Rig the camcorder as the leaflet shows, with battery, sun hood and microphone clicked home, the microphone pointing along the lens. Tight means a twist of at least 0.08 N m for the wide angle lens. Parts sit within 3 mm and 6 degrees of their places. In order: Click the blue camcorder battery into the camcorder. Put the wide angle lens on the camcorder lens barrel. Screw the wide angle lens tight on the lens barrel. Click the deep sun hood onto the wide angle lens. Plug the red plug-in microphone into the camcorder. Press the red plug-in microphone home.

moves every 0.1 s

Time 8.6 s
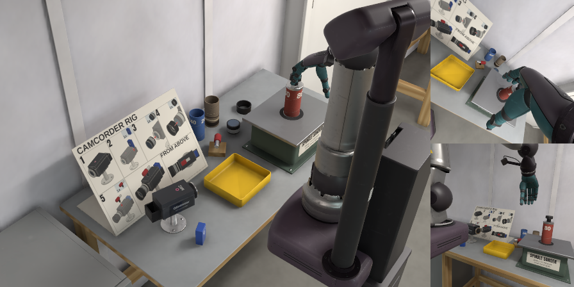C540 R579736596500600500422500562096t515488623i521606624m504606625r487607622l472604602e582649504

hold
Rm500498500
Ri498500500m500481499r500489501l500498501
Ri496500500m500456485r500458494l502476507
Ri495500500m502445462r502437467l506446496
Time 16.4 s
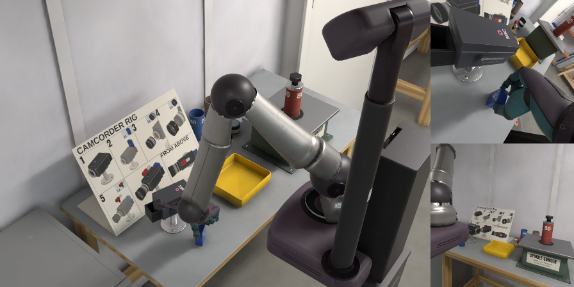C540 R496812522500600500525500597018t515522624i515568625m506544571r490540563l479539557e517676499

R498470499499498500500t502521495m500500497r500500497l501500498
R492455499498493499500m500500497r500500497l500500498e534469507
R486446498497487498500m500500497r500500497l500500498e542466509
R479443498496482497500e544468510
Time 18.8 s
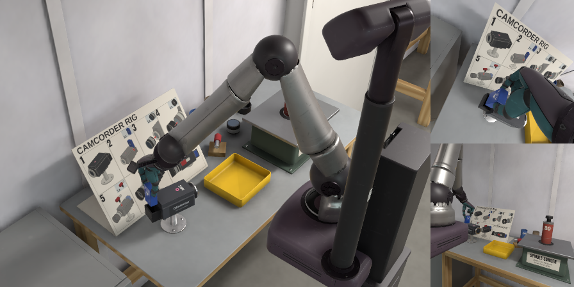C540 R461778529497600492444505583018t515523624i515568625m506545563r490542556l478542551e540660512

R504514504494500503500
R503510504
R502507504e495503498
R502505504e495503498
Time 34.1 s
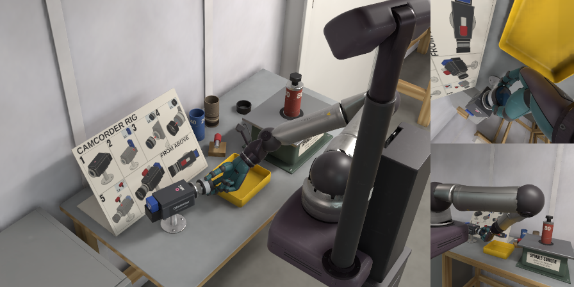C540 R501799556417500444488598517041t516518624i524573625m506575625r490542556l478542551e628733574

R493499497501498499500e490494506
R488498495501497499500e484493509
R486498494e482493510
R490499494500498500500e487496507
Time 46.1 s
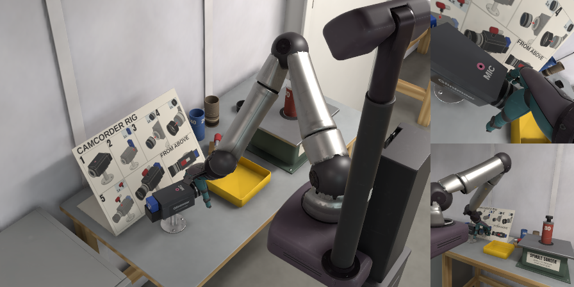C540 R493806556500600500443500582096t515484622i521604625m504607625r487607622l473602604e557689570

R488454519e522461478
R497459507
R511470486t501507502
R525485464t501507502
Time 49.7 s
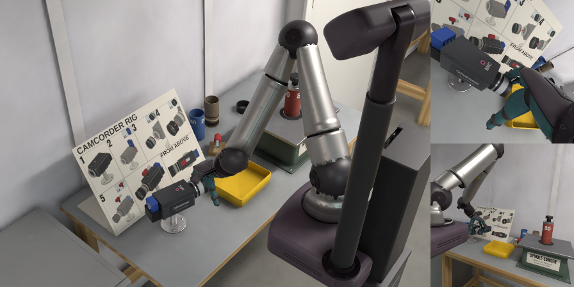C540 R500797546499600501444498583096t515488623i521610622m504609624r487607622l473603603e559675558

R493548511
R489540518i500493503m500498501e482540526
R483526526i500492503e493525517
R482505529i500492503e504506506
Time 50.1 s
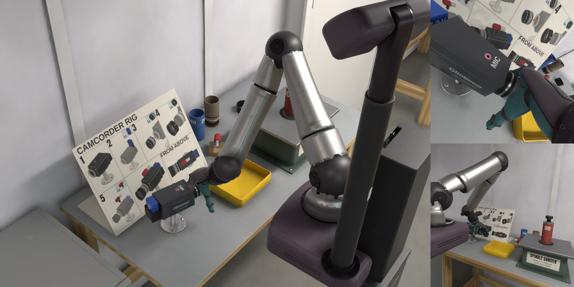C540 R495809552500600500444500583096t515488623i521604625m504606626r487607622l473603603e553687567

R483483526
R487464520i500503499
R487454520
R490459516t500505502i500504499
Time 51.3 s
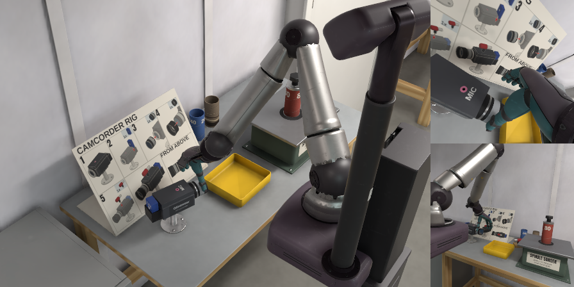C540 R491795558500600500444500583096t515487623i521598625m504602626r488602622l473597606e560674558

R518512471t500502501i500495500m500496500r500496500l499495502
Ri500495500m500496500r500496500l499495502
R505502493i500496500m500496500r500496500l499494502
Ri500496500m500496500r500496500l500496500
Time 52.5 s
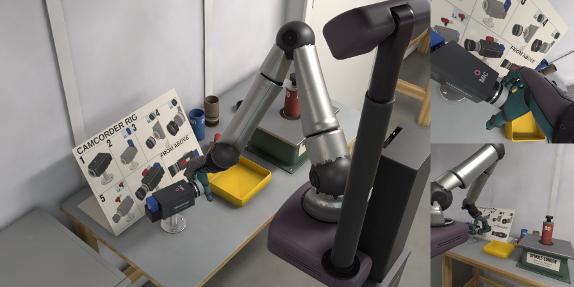C540 R495798552500600500444500583080t515488623i521580625m504585626r488585622l472589609e558676559

Ri500495500m500495500r500495500
Ri500495500m500495500r500495500
Ri500499500m500495500r500495500
Ri500501500m500494500r500495500
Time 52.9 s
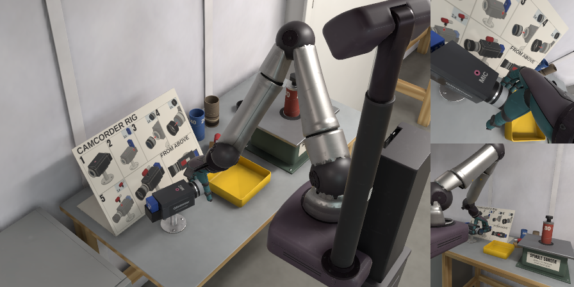C540 R495798552500600500444500583075t515488623i521577626m504579626r488579622l472590609e558676559

Rm500494500r500495500
Rm500494500r500495500
Rt500508502i500497499m500499499r500495500
Rt500515503i500494499m500498498
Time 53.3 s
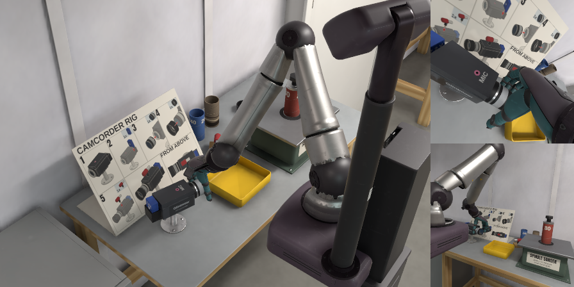C540 R495798552500600500444500583070t515492624i521577625m504577626r488573622l472590609e558676559

Rt500522504i500490499m500495498
R501500499499500499500t500522503i500489499m500494499l500499500
R501500500493500495500
R501500500487500491500t500510499i499490498m500494499r500498500
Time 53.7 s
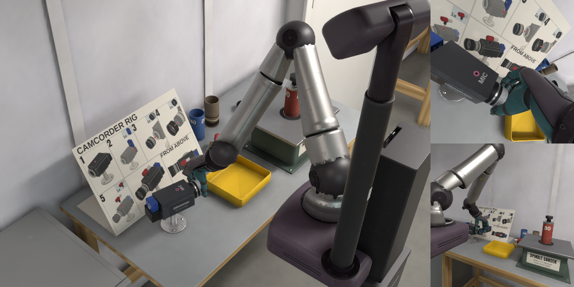C540 R495798553503600497444504583046t516514628i521574625m504575625r488572622l472589609e558675559

R500500501482500488500i499490498l500498500
R500501501480500487500e509502505
R499501502480500487500t500506499i500488498m500493499r500498500
R499501501480500487500t500507499l500499500
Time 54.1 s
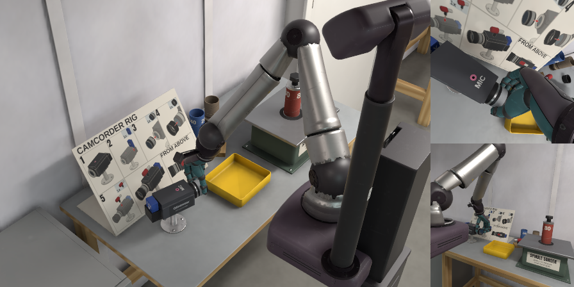C540 R494798553517596477446529579045t516513626i521573625m504573625r488569622l472587609e561675559

R500501499485500491500t500508499i500488498m500493499r500498500l500498500
Rt500509499
hold
R502499497498500499500l500499500
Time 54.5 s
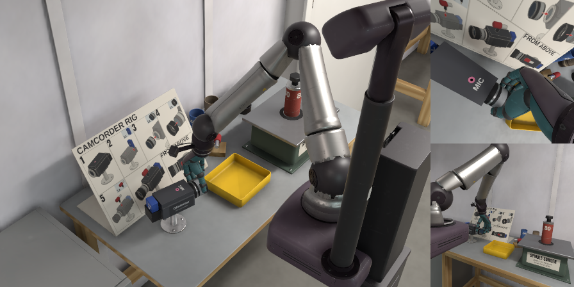C540 R494798553522592468448539576045t515513626i521573625m503573625r488568622l472585609e563679563

hold
Rl500499500
Rl500499500
Rt500507500i500491499
Rt500501500i500501502m501500500r500495497l500498500
Rt500489500i501517502m501511501r501479484l502483498
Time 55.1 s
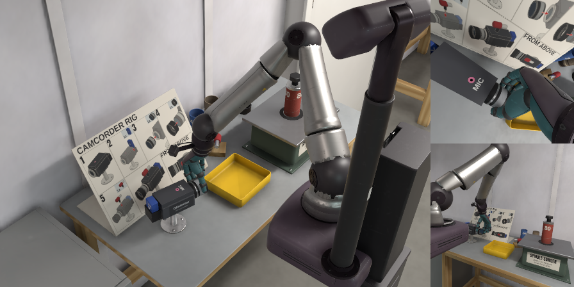C540 R494798553522592467449540576046t515513626i521574626m504574625r488566621l472583609e563679564

Rt500480498i502528499m501523501r502474467l506461483
Rt500480498i502524498m502527500r502480453l506459461
Rt500485497i501513498m502520499r501493466l504477456
Ri501506499m501511499r500500481l500496473
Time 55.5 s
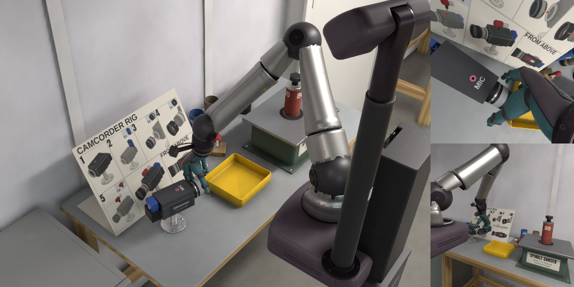C540 R495798552523591466449541576096t515492624i523602625m506602626r490539573l479537572e563679564

Rt500496499i500503499r500501495l500502489
Rr500501497
hold
R499493502l500500498
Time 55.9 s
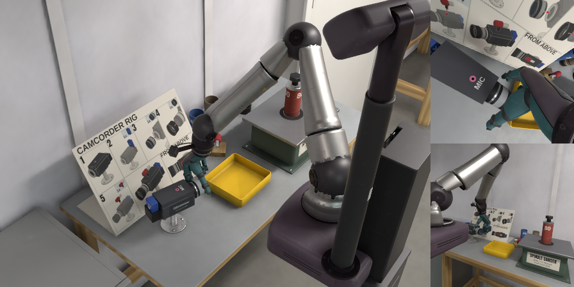C540 R495798552523591466449541576096t515488623i523604625m506606626r490540567l479539561e563679564

R496480508
R497471520501500499500
R502468535
R509474548502499498500
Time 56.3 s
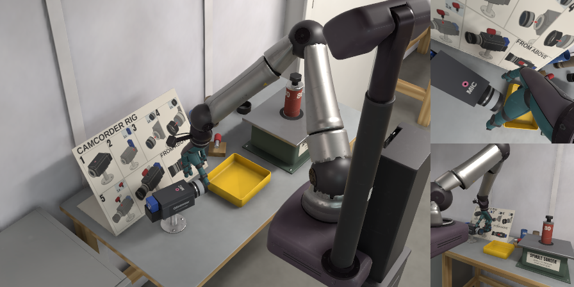C540 R494790558523592467449540576096t515488623i523604625m506606626r490540566l478539560e567677563

R516482557502499497500
R520489561502499496500
R521492563503499497500
R522493563503499497500
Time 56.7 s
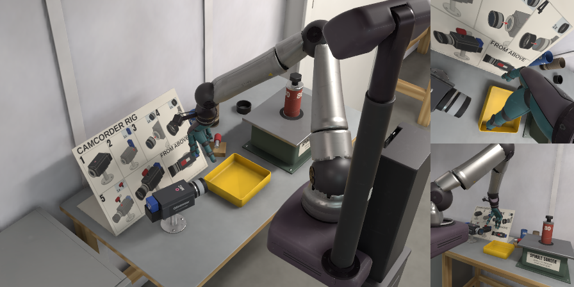C540 R499786578527591469449541576096t515488623i523604625m506606626r490540566l478539560e576679566

R522494563504499497500
R522495563505499497500
R522495564505499497500
R522496563506499497500
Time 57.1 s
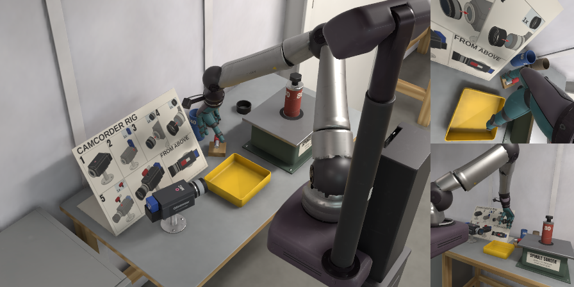C540 R506784599530592474450539577096t515488623i523604625m506606626r490540566l478539560e581683569

R522497563506499497500
R521498563507499498500
R521499563508500498500
R521500563509500498500
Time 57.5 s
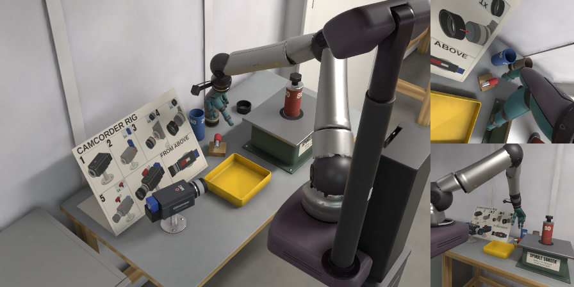C540 R513783621533592480450535579096t515488623i523604625m506606626r490540566l478539560e584688573

R521501562510500498500
R520502562511500498500
R520505562512500499500
R519508561513499499500
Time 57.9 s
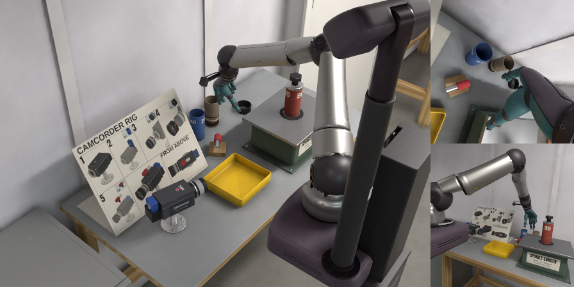C540 R520784642535593491451527583096t515488623i523604625m506606626r490540566l478539560e584694576

R518514560513499499500
R516521558513499499500
R514527557513499500500
R512532555513498500500
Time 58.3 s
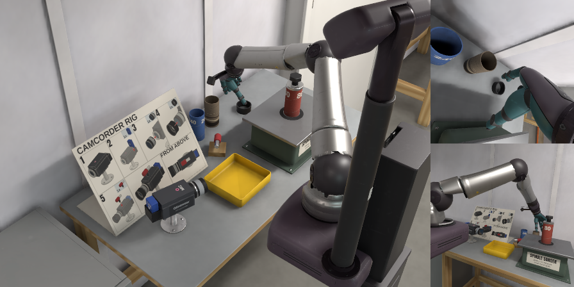C540 R526790663536593504451516586096t515488623i523604625m506606626r490540566l478539560e582703581

R510536553513497500500
R508536548513497500500
R507533542512498500500
R505524530509498500500
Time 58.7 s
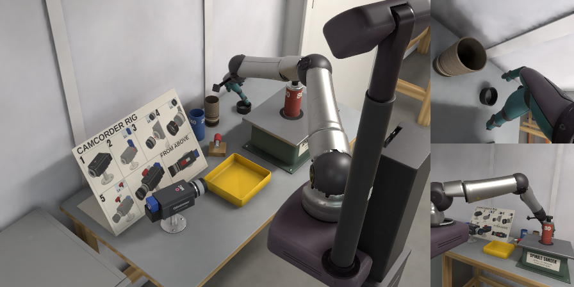C540 R530802680537591517448504586096t515488623i523604625m506606626r490540566l478539560e578717585

R503513517
R500505506
hold
hold
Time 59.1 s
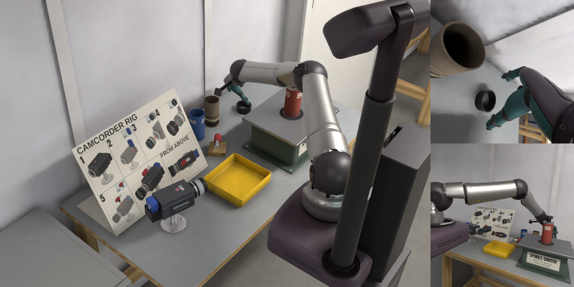C540 R530806685536591522447501585096t515488623i523604625m506606626r490540566l478539560e576721586

hold
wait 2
R500498498
hold
R500498498
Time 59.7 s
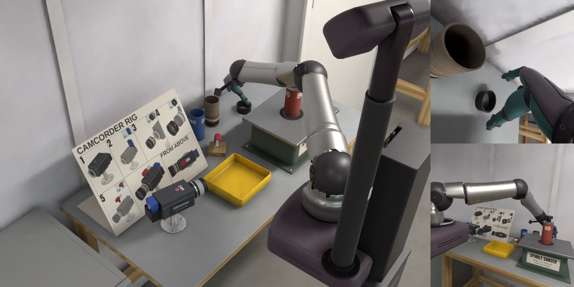C540 R530806685536591522447500585096t515488623i523604625m506606626r490540566l478539560e576721586

hold
hold
R504510500t500512501i500490500m500488499
R508521502t500503501i500499501m500498500r500500499l501500499
R511531504t500506501i500499500m500498500l501500500
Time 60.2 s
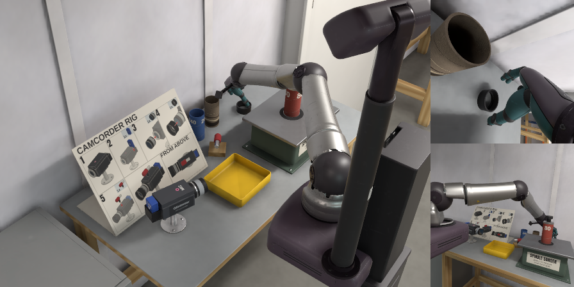C540 R531810685536591522447501585093t515493624i523601626m506601626r490540566l479539559e576723586

R511532505501500501500t500505500i500497499m500495500
R509528503t500505500i500495500m500496500
R507521502t500503500i501500499m500496500
R504512501t500499500i501501500m501500500
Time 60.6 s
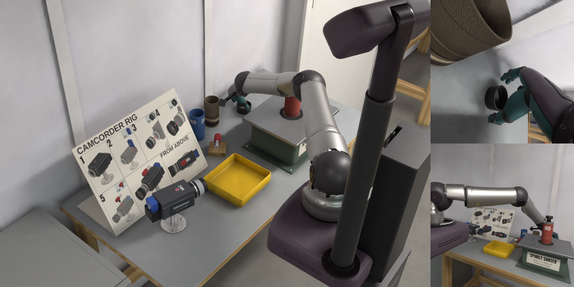C540 R534819687536591522447500585083t515499625i524597626m506597626r490540566l479539559e576730587

Rt500502500m500498500r500500499l500500499
Rt500501500i500497500m500498500r500500501l500499500
Rt500502500i499500500m500499500r500500499l500500499
Rt500499500i500498500m500499500r500500501l500500501
Rt500502500i500501500m500499500r500500499l500501500
Rt500504500i500497500m500495500r500500501l500500501
hold
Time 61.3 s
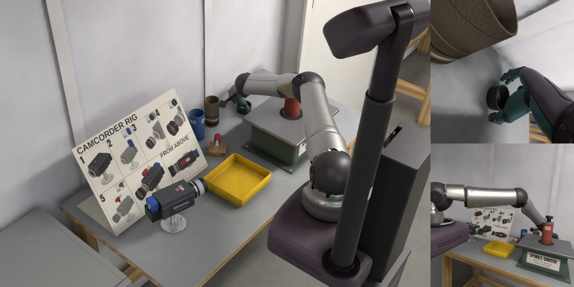C540 R535820687535591522447499585077t515502625i524595626m506594626r490540566l478539559e576731587

R501499499t500503500m500495500
Rt500503500i500497500m500495500
Rt500503500m500495500
Rt500503500m500495500
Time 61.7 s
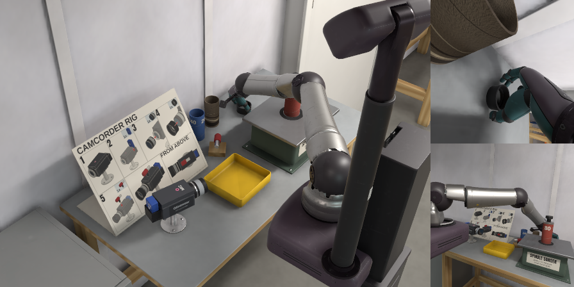C540 R535820687535591522447500585068t515506625i524591626m506587626r490540566l478539560e576731587

Rt500503500i500498500m500495500
Rt500503500i500498500m500495500
Rt500503500i500498500m500495500
Rt500503500i500497500m500495500
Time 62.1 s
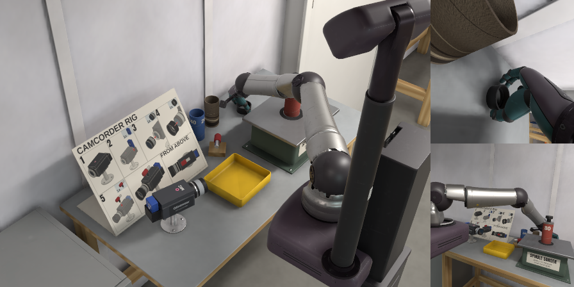C540 R535820687535591522447499585061t515509625i524589626m506581626r490540566l478539560e576731587

Rt500504500m500494500
Rt500499500i500498500m500499500
Ri500497500
hold
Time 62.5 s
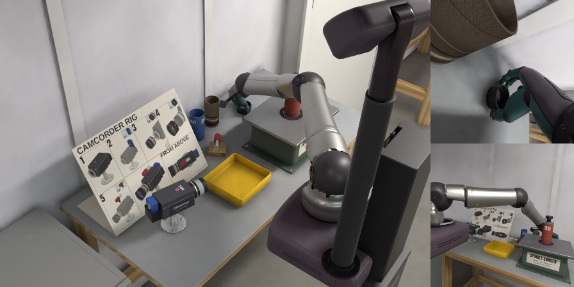C540 R535820687535591522447500585059t515508625i523585626m506579626r490540566l478539560e576731587

Ri500497500
Ri500497500
Ri500497500
Ri500496500
Ri500496500
Ri500495500
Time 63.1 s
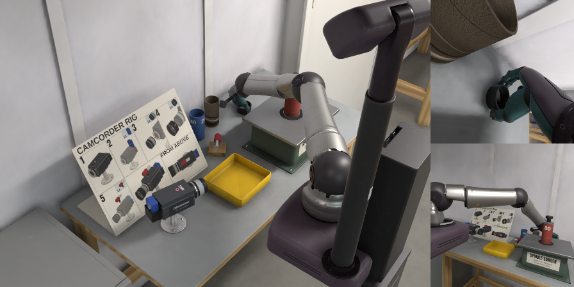C540 R535820687536591522447500585056t515508625i523579626m506579626r490540566l478539560e576731587

Ri500494500
Ri500494500
Rt500513499i500495499m500494498r500500499l501500499
Rt502532495i499487497m500485496r500500497l501500497
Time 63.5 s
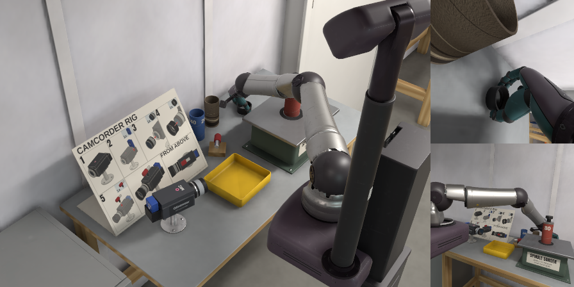C540 R535820687535591522447499585053t515508625i524576626m506577625r490540566l479539560e576731587

Rt504548487i498479494m500479493
Rt504548485i497476493m499478492r500500497l501500497
R498492496t505549483i497474492m499475491r500500497l501500497
R494479493499501500500t505549484r500500497
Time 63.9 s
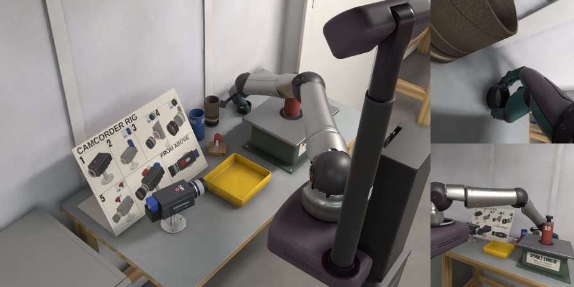C540 R535820687535591522447500585049t515511624i523575625m506576625r490540562l479539556e576731587

R490466484497502502500r500500497l500500498
R487458472494504505500r500500497l500500498e509457494
R487457460491506508500
R489459452488507511500r500501498l500501498
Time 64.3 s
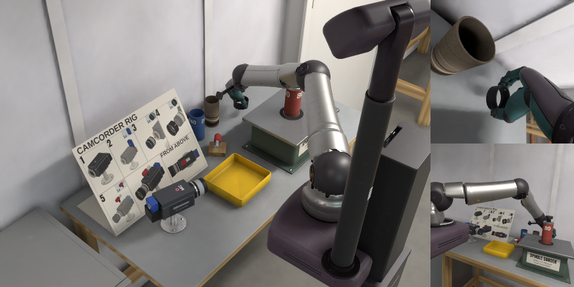C540 R531808680532593517450502587049t515511625i524575625m506576625r490540559l479539553e579719586

R491461447486508513500
R490464444485508515500
R487466444484507516500r499501499l500501499
R483471444484507516500
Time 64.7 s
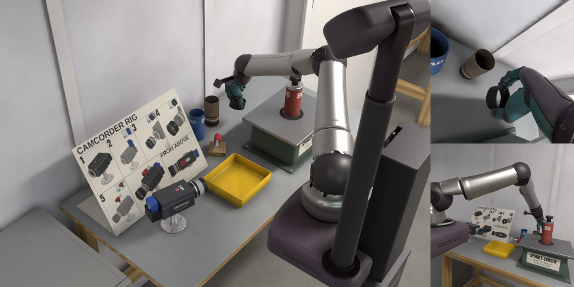C540 R527797662518598500457508590049t515511625i524575625m506576625r490541557l479541552e588705581

R478476444484506516500
R474482444484506516500r500501499l500501499
R473488443483505517500
R476494441483505517500
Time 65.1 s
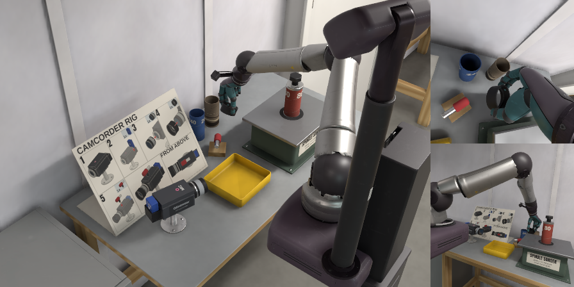C540 R518790643499598482461517591049t515511625i524575625m506576625r490542556l478542551e596699578

R480498439483505517500
R485501437483505517500e526500493
R489504437483504517500e529503493
R494507437483504517500
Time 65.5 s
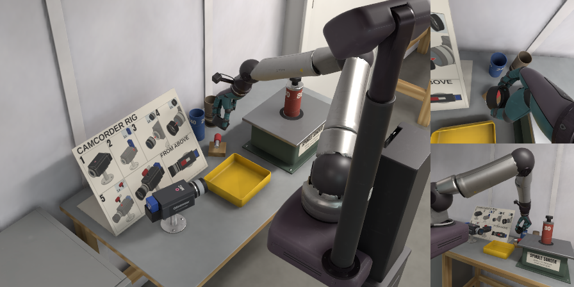C540 R511790622479591464462526589049t515511625i524575625m506576625r490542556l478542551e604699575

R497509437483504517500
R499511437483504517500
R499511437483504516500
R500511438483504516500
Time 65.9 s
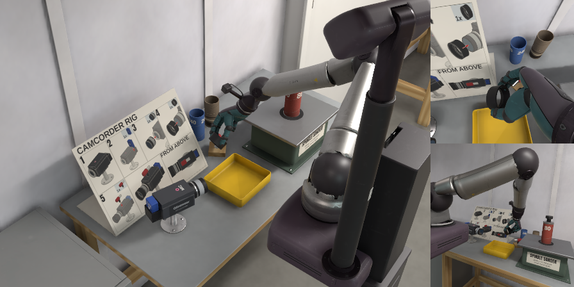C540 R510793601461577450460535585049t515511625i524575625m506576625r490542556l478542551e615703573

R500511438483503516500e533531495
R501511438482503516500e534536494
R501510438482503516500
R500510438482503516500
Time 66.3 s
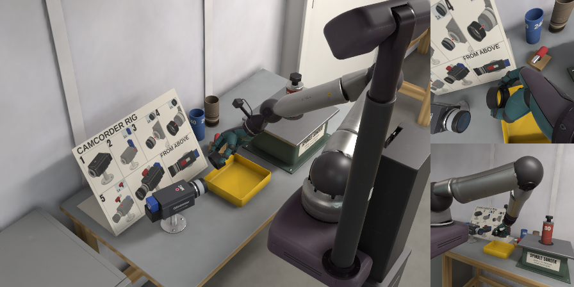C540 R509796580446557438456544579049t515511625i524575625m506576625r490542556l478542551e626714572

R497508441484503514500t506550483m499476492r500501500
R492506448487502511500
R491503462491501508500
R494502478
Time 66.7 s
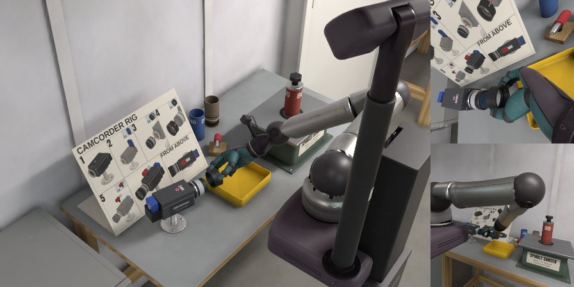C540 R507798563438539432452550572049t517511625i524575625m505575625r490543556l478542550e632726570

hold
hold
hold
R500500499
R499500499
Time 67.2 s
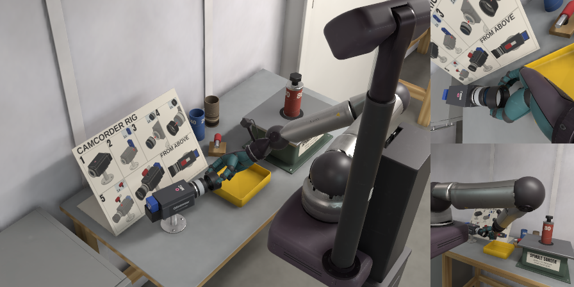C540 R506798560437536431451550571049t517511625i524575625m505575625r490543556l478542550e632728570

R493500496500501501500
R487500493499502502500t503549483
R485500491
R487500491
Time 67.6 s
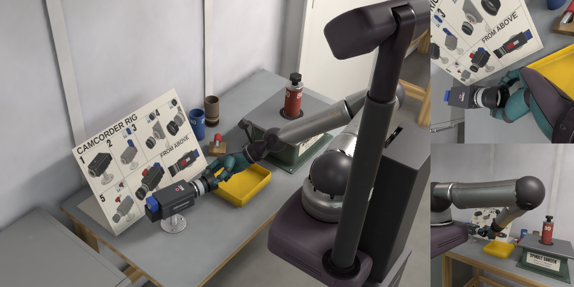C540 R503798559436535432451550572049t516511624i524575625m505575625r490543556l478542550e629727573

R489500492499500499500
R489500492497500498500
R489500493494500496500
R488500491492500495500
